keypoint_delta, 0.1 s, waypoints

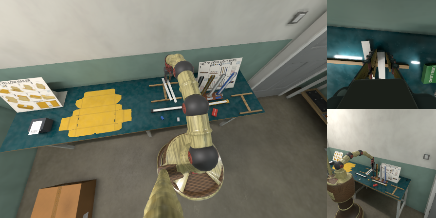R 51 950 810, -1 100 5, 96 0 27, 29. Base. Head -9 64. Camera 1720, 0 90 43, 100 0 0

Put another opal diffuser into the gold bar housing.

R500502500500500500500501500 B500501500 E503500
